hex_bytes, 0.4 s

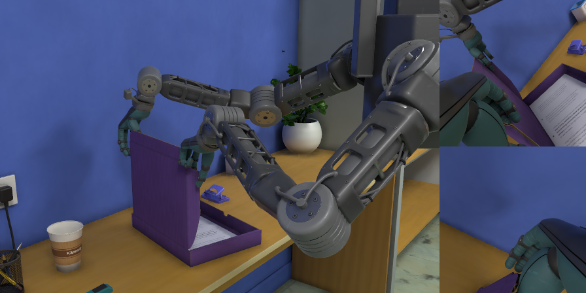R -266 379 1490, 11 97 -23, -71 24 66, 36, tips 16 19 124, 23 69 125, 6 73 125, -10 40 65. L -64 378 1219, -20 97 16, 45 24 -86, 30, tips 16 -23 125, 22 -68 126, 6 -68 125, -10 -40 66. Base. Camera 1374, 0 24 97, 100 1 0

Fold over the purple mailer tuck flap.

8247F15C0787770800B3B7FD8187FF8008008008008008008008008007CE7EF5B77918847F3B588008008008107FD7FA8008008008008047DD800800800
